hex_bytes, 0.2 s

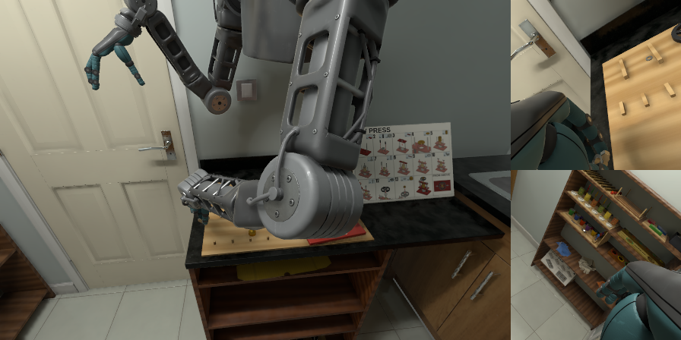R -388 124 694, 0 100 0, -94 0 -35, 96, tips 15 -12 123, 21 106 124, 4 106 125, -13 107 122. L -175 527 573, 0 100 0, 39 0 -92, 8, tips 15 -36 124, 23 -58 124, 5 -60 125, -10 -43 55. Base. Camera 1465, -1 51 86, 100 2 0

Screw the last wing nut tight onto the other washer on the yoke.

800800800800800800000800800800800800800800800800800800800800800800800800800FFF8008008008008008008008008008008008007C6819800
